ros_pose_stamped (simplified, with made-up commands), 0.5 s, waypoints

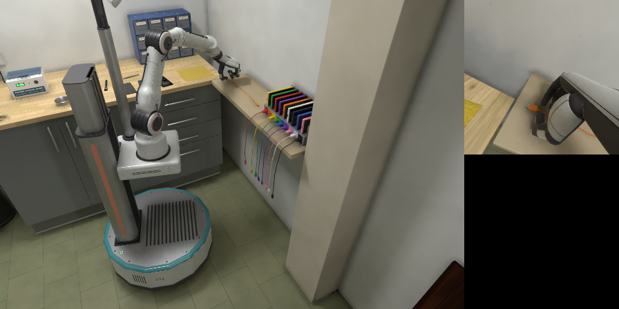R 536 512 914, 2 10 -99, 97 23 4, 8, tips 25 45 155, 25 88 156, 9 61 104, -14 57 93, -31 56 84. Base. Camera 241 -1273 1728, 13 78 -61, 98 -18 -1
pose: {position: {x: 0.5364, y: 0.5115, z: 0.9140}, orientation: {x: -0.620, y: -0.783, z: -0.045, w: 0.023}}
gripper: {position: 0.0077}
thumb: {thumb_x: 0.0245, thumb_y: 0.0455, thumb_z: 0.1547}
index: {index_x: 0.0249, index_y: 0.0875, index_z: 0.1563}
middle: {middle_x: 0.0089, middle_y: 0.0614, middle_z: 0.1044}
ring: {ring_x: -0.0141, ring_y: 0.0571, ring_z: 0.0933}
little: {little_x: -0.0306, little_y: 0.0555, little_z: 0.0843}
base: {forward: 0.0000, left: 0.0000, turn_left: 0.000}

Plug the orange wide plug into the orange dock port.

pose: {position: {x: 0.5366, y: 0.5098, z: 0.9036}, orientation: {x: -0.624, y: -0.780, z: -0.042, w: 0.019}}
gripper: {position: 0.0051}
thumb: {thumb_x: 0.0246, thumb_y: 0.0483, thumb_z: 0.1534}
index: {index_x: 0.0252, index_y: 0.0839, index_z: 0.1554}
middle: {middle_x: 0.0090, middle_y: 0.0617, middle_z: 0.1046}
ring: {ring_x: -0.0140, ring_y: 0.0572, ring_z: 0.0932}
little: {little_x: -0.0300, little_y: 0.0556, little_z: 0.0841}
base: {forward: 0.0001, left: 0.0001, turn_left: 0.000}
